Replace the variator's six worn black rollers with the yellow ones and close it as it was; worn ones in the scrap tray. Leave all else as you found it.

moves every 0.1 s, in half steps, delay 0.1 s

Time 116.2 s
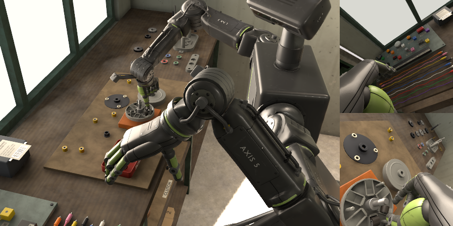C536 R477719566515599496496505600009t515530625i516564625m506543574r490541566l478539559e522640591 L486631381499600500599501486096t515512623i521394624m504394625r487393622l472396602e558633349

hold
R502506500
R502514502
R502522502
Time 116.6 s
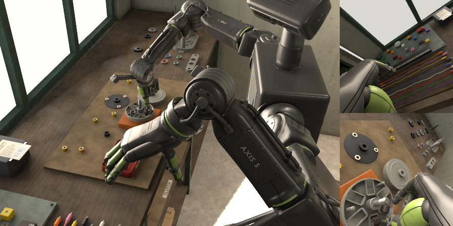C536 R477720566515599496495505600009t515530625i516564625m506543574r490541566l478539559e522640590 L486631381499600500599501486096t515512623i521394624m504394625r487393622l472396602e558633349

R500526502498500502500
R500522502
R502512502
hold
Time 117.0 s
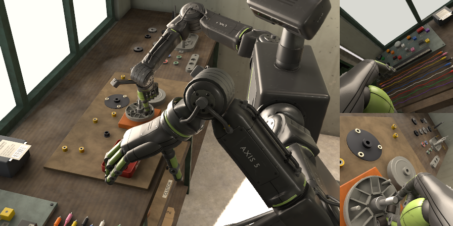C536 R477725566514599495495505600008t515530625i516564625m506543574r490541566l478539559e521643590 L486631381499600500599501486096t515512623i521394624m504394625r487393622l472396602e558633349

hold
Rt500506500i500495500
hold
Rt500506500i500495500
Rt500502499i500498499
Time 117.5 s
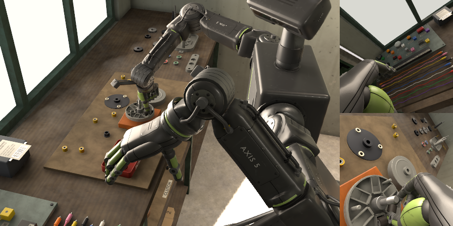C536 R477726566514599495495505600004t515534625i516561626m506543574r490541566l478539559e521644590 L486631381499600500599501486096t515512623i521394624m504394625r487393622l472396602e558633349

Rt500506498i501494498m500500499r500500499l501500499
Rt500508497i501492497m500500497r500500497l501500497
hold
Rm500500497r500500497
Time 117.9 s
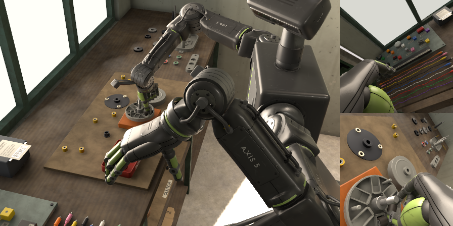C536 R477726566514599495495505600002t515535624i516560625m506544573r490541565l479539558e521644590 L486631381499600500599501486096t515512623i521394624m504394625r487393622l472396602e558633349

Rm500500497r500500497l501500497
Rt501507498m500500497
Rm500500497r500500497
Rm500500497r500501497l500501498
R502492502
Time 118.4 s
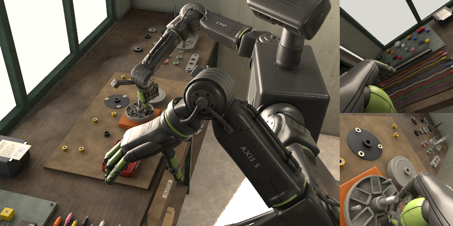C536 R477726566514599495495505600002t515535624i516560625m506544569r490540560l479539554e521644590 L486631381499600500599501486096t515512623i521394624m504394625r487393622l472396602e558633349

R502484502m500500497
R502474500
R502464496500498500500r500501499l500501499
R498454484500496502500
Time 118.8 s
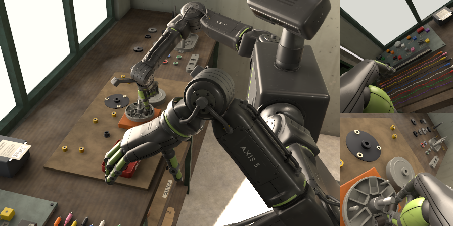C536 R477723566514599496495505600002t515535624i516560625m506544566r490541558l479540553e522642591 L486631381499600500599501486096t515512623i521394624m504394625r487393622l472396602e558633349

R495450468502492504500
R489452442502488506500e477472470
R484458420502488506500e465474455
R482472404500486506500e457482441
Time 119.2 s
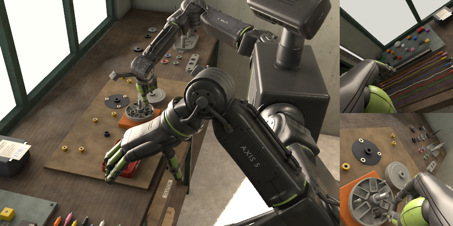C536 R475713558512599497489504599002t515535624i516560625m506544565r490542558l478541552e520637588 L486631381499600500599501486096t515512623i521394624m504394625r487393622l472396602e558633349

R482490400500486506500
R482506398500486508500
R482518402500486508500
R482534408500488506500
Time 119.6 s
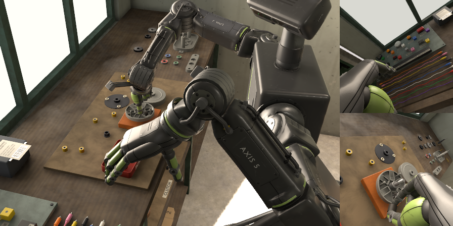C536 R471710536507600499479502598002t515535624i516560625m506544565r490542558l478541552e510636573 L486631381499600500599501486096t515512623i521394624m504394625r487393622l472396602e558633349

R484548414500488506500e464534423
R486564428500488506500e473538431
R491574448500490506500e481544444
R495574466498492506500
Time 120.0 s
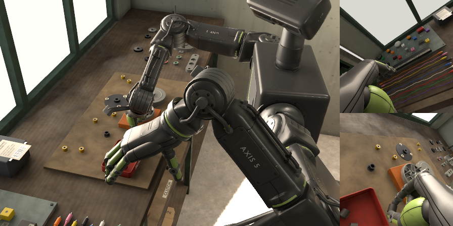C536 R467721518503600501470500595002t515535624i516560625m506544565r490542558l478541552e502643557 L486631381499600500599501486096t515512623i521394624m504394625r487393622l472396602e558633349

R500562484498494504500
R502540496
R502518500t500506499i501495499
R502506500t500502500i500498500
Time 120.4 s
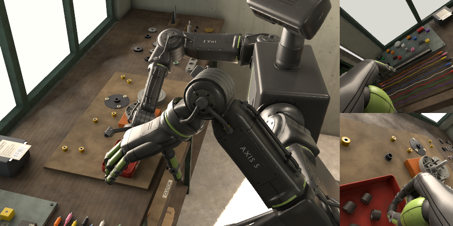C536 R466735512501600500466500594002t515535624i516560625m506544565r490542558l478541552e501652551 L486631381499600500599501486096t515512623i521394624m504394625r487393622l472396602e558633349

Rt500499500i500501500
Rt500497500i500503500
hold
Rt500498500
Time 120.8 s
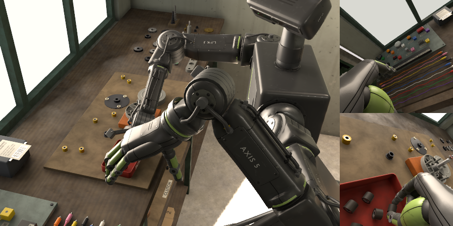C536 R466735512501600500466500594005t515533625i516561626m506544565r490542558l478541552e501653551 L486631381499600500599501486096t515512623i521394624m504394625r487393622l472396602e558633349

Rt500498500m500500502r500500502l500499502
Rl500499504
Rm500499507r500498506l500499503
Rr500499505l501498503
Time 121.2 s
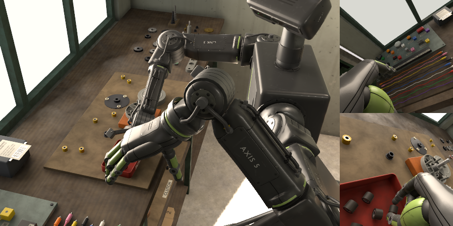C536 R466735512501600500466500594008t515531625i516564626m506544566r490542559l478540554e501653551 L486631381499600500599501486096t515512623i521394624m504394625r487393622l472396602e558633349

Rm500500505r500500503l501499503
Rr500500502
Rm500500502r500500502
Rm500500502l500500502
hold
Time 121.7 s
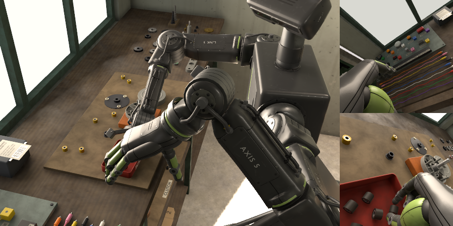C536 R466735512501600500466500594008t515531625i516564626m506543573r490541565l479539558e501653551 L486631381499600500599501486096t515512623i521394624m504394625r487393622l472396602e558633349

hold
R502494502
R502486502
R502476504500502500500
R502468510500506500500
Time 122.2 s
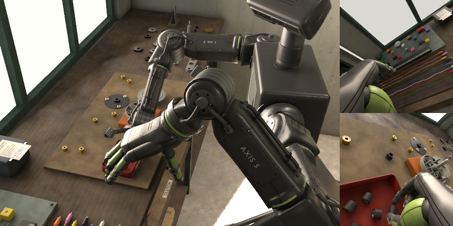C536 R466734512501600500466500594008t515531625i516564626m506543574r490541566l479539559e501652551 L486631381499600500599501486096t515512623i521394624m504394625r487393622l472396602e558633349

R507456528502518498500
R511446550502530496500e509468532
R518444578502544496500e513464544
R520450598504556494500e519472556
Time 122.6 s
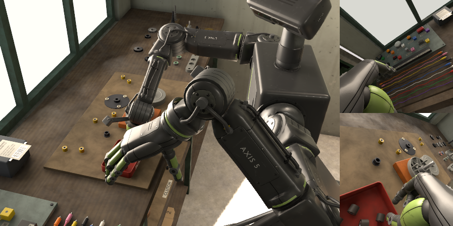C536 R467725518502600501478500598008t515531625i516564626m506543574r490541566l479539559e502647556 L486631381499600500599501486096t515512623i521394624m504394625r487393622l472396602e558633349

R522464610504562492500e523468556
R524478614502566492500e527478559
R524494610502564492500e527500557
R522504602502560492500e525502547
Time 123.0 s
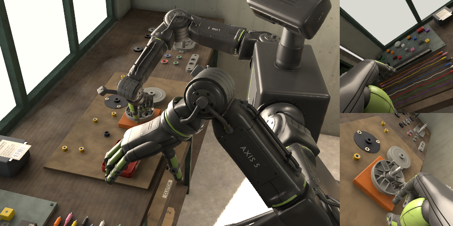C536 R471717541507600500523498597008t515531625i516564626m506543574r490541566l479539559e507641569 L486631381499600500599501486096t515512623i521394624m504394625r487393622l472396602e558633349

R518510576500546494500e517494528
R511506546500528496500
R506502522500514498500
hold
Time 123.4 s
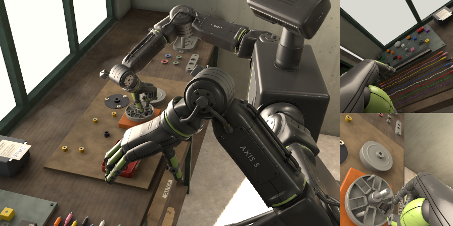C536 R475719557511599497555496583008t515531625i516564626m506543574r490541566l479539559e511640577 L486631381499600500599501486096t515512623i521394624m504394625r487393622l472396602e558633349

hold
hold
R500508502
R500516502
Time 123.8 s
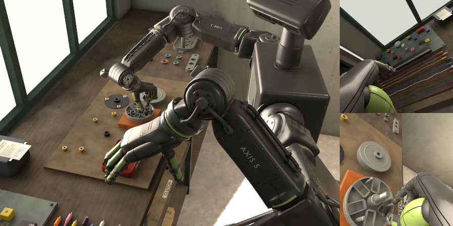C536 R475719558512599497557496582008t515531625i516564626m506543574r490541566l479539559e511641577 L486631381499600500599501486096t515512623i521394624m504394625r487393622l472396602e558633349

R500522502
R500526502500500502500
R502522502
R502512502
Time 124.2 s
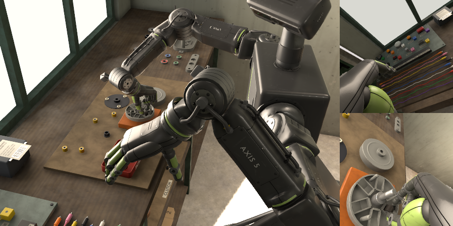C536 R475724558512599497557496582008t515531625i516564626m506543574r490541566l479539559e511644576 L486631381499600500599501486096t515512623i521394624m504394625r487393622l472396602e558633349

R502504502
hold
hold
Rt500506500i500494500
hold
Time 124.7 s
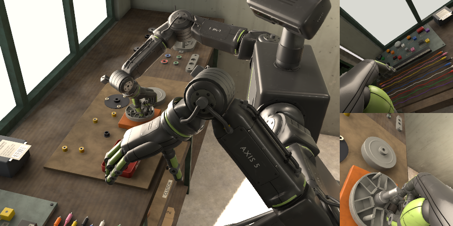C536 R475726558511599497557496582008t515531625i516564626m506543574r490541566l479539559e510645576 L486631381499600500599501486096t515512623i521394624m504394625r487393622l472396602e558633349

Rt500506500i500494500
Rt500502499i501496499
Rt500506497i501492497m500500498r500500499l500501499
Rt500508497i501491497m500500497r500500497l501500497
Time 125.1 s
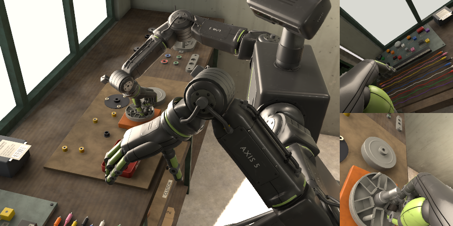C536 R475726558511599497557496582003t515534625i515560626m506543574r490541566l479539559e510645576 L486631381499600500599501486096t515512623i521394624m504394625r487393622l472396602e558633349

Rt500509497i501491497
Rm500500497r500500497l501500497
Rt501508498m500500497r500500497l500500497
Rm500500497
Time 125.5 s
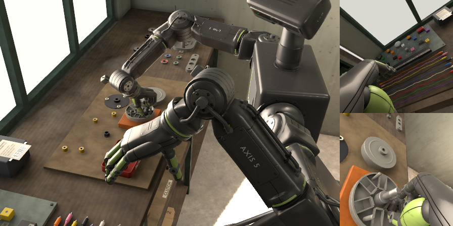C536 R475726558511599497557496582002t515535624i516559626m506543571r490541563l479539556e510645576 L486631381499600500599501486096t515512623i521394624m504394625r487393622l472396602e558633349

Rm500500497r500500497l500501498
R502496500
R502490500m500500497r499501498l500501499
R502482502
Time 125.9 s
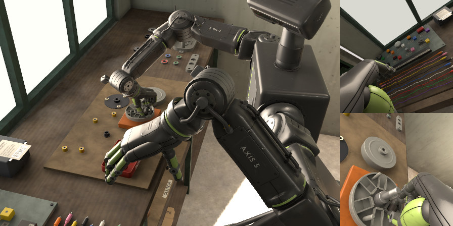C536 R475726558511599497557496582002t515535624i516559626m506544568r491541559l479540554e510645576 L486631381499600500599501486096t515512623i521394624m504394625r487393622l472396602e558633349

R502474502
R500470496500498500500m500501498r500501499l500501499
R494470484500496500500
R485474462500490502500
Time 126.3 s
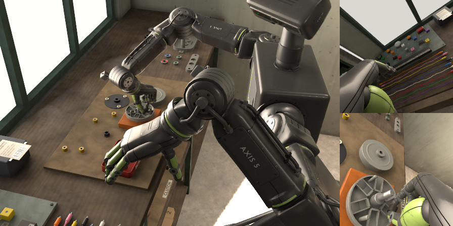C536 R475721558511599497556496583002t515534624i516559626m506544566r490541558l478540553e511642577 L486631381499600500599501486096t515512623i521394624m504394625r487393622l472396602e558633349

R477476440500480502500e477486454
R470482427500472504500e471490441
R468492421500468504500e473496437
R470504423500466504500e477502438
